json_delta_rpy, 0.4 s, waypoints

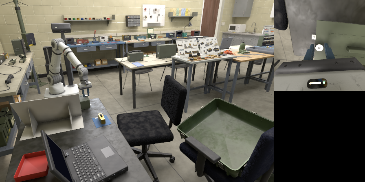R 454 269 793, -1 0 -100, 25 -97 0, 32. Base. Camera 1983 175 1448, -86 34 -39, 37 93 -1

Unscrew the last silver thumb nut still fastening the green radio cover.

{"arm": {"position": {"x": -0.6, "y": 0.3, "z": -0.9}, "rotation": {"roll": -0.5, "pitch": 0.1, "yaw": -45.4}}}
